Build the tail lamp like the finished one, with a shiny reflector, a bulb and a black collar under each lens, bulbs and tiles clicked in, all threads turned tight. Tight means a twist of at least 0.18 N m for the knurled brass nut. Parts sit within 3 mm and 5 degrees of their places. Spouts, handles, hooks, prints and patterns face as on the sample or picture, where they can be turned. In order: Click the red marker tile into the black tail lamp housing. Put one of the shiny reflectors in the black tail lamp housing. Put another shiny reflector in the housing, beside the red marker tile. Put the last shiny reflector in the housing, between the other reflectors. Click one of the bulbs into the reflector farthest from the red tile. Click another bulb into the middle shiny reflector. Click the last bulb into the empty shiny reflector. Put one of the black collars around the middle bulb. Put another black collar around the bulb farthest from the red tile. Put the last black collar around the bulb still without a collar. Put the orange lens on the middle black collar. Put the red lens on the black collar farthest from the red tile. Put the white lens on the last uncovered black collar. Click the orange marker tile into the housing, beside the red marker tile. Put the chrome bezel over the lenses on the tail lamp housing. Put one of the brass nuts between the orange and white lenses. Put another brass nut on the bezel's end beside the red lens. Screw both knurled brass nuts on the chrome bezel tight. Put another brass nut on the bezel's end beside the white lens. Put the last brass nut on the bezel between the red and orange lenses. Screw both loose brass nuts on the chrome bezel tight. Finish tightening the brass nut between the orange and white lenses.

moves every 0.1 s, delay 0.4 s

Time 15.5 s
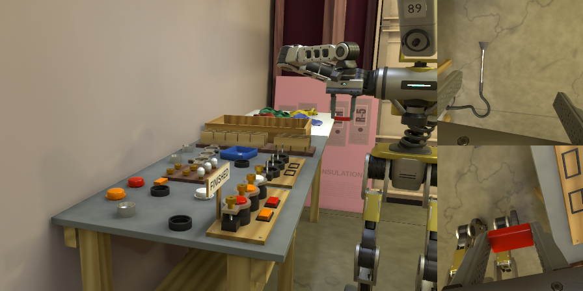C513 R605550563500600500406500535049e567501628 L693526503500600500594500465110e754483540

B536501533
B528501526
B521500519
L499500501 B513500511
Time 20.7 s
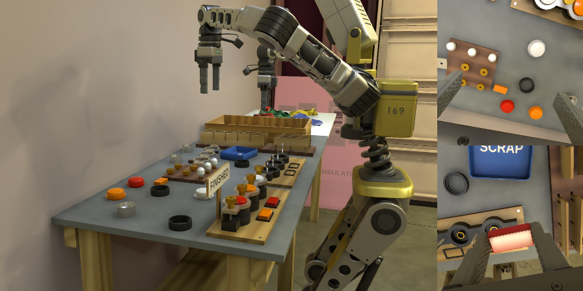C513 R548550645500600500528500596049e605502688 L494526553500600500472500404110e533483494

hold
L500500500
hold
hold
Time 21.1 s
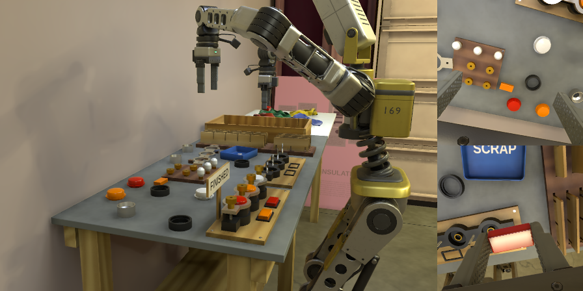C513 R549550646500600500530500595049e607502688 L494526555500600500470500405110e532483496

R503504495500500499500 L498502498500496500460
R506511489500500498500 L496505495500491499500
R512520480500500497500 L492510490500482498500
R516528472499501496500 L489514487500474498500
R520534465499501495500 L487517484500469498500
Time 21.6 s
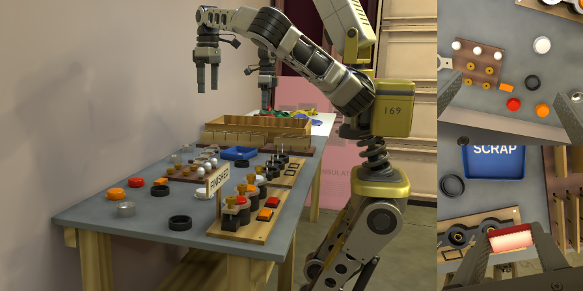C513 R549551645500600500530500595049e606502688 L493526555500600500472500404089e532483495

R522537462499501494500 L486519483500467497500e499505493
R523537461499500494500 L485519483500466497500
R523537462498500494500 L486518483501466498500
R523538462498501493500e465509484 L486519483501465498500
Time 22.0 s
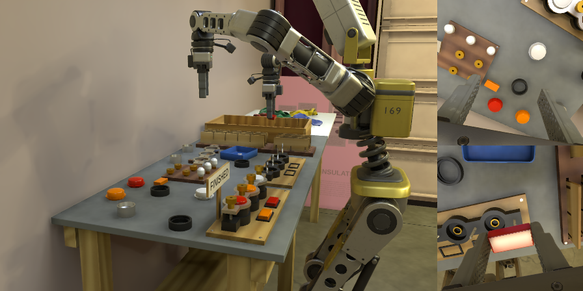C513 R555562634506600499531499595049e601503687 L489531550503600500506500400070e531486493

R521538463498501493500e463510480 L485519483501465498500
R518537469499501495500e466515480 L484519483502466498500
R514533476499500497500e473518483 L485519484502466498500e498513488
R508525486 L485518484502466499500e498515487
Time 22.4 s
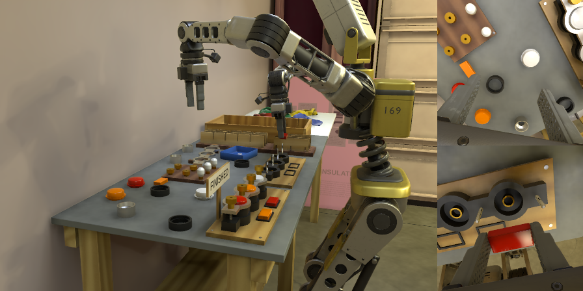C513 R567580616517599498532497595049e587506682 L482541542506600504560500420070e530489489

R502517495 L485519483503466499500
R500509500 L484518484503465499500e500515487
L484518484503465500500
L484519483502466500500
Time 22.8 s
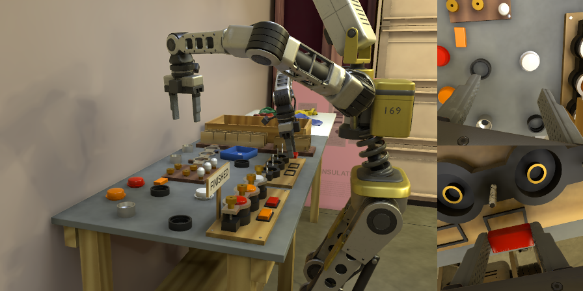C513 R571592607521598497531497595049e575513674 L476548536505599509588500453070e529494485

L484519482502466500500
L483518483503465501500e501513489
L483518483503465501500
L483519482503466501500
